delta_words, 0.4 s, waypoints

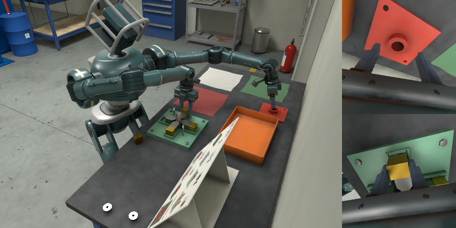R 72 749 1076, 1 100 0, 87 -1 -49, 36. L 538 750 1147, 25 97 -5, 23 -1 97, 70. Base. Camera 819, 0 58 81, 100 1 0

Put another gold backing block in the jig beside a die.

R left 1 down 5 near 2 tipaway 0 close 10 L right 0 B500500500
